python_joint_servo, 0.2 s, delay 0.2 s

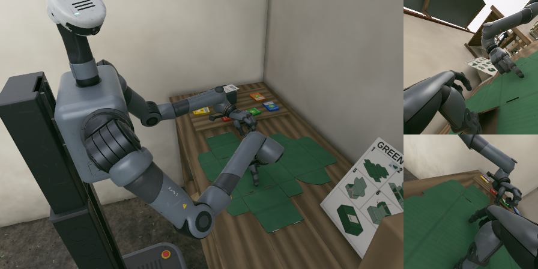R joints 25 21 -27 92 61 -79 -51, 535 -48 836, 1 3 -100, 5 100 3, 65, tips 18 -12 121, 28 96 125, 6 44 75, -13 40 66. L joints 24 19 1 71 95 -69 -80, 637 138 881, 27 -62 -74, -28 68 -67, 31, tips 17 -14 109, 27 -80 112, 6 -43 75, -13 -41 67. Torso joints 696. Base. Camera 114 -771 1613, 25 78 -57, 94 -34 -6
right.servo_j([0.434, 0.361, -0.479, 1.614, 1.059, -1.375, -0.897])
right.gripper.move(0.065)
right.move_thumb(0.018, -0.012, 0.121)
right.move_index(0.028, 0.096, 0.125)
right.move_middle(0.006, 0.044, 0.075)
right.move_ring(-0.013, 0.040, 0.066)
left.servo_j([0.425, 0.339, 0.025, 1.247, 1.653, -1.206, -1.392])
left.gripper.move(0.031)
left.move_thumb(0.017, -0.014, 0.109)
left.move_index(0.027, -0.080, 0.112)
left.move_middle(0.006, -0.043, 0.075)
left.move_ring(-0.013, -0.041, 0.067)
torso.move(0.696)
base.move(0.000, 0.000, 0.000)

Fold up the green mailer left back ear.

right.servo_j([0.434, 0.357, -0.484, 1.590, 1.058, -1.363, -0.914])
right.gripper.move(0.050)
right.move_thumb(0.016, -0.008, 0.122)
right.move_index(0.028, 0.094, 0.127)
left.servo_j([0.412, 0.274, 0.050, 1.276, 1.705, -1.187, -1.415])
left.move_thumb(0.020, -0.014, 0.111)
left.move_middle(0.006, -0.044, 0.075)
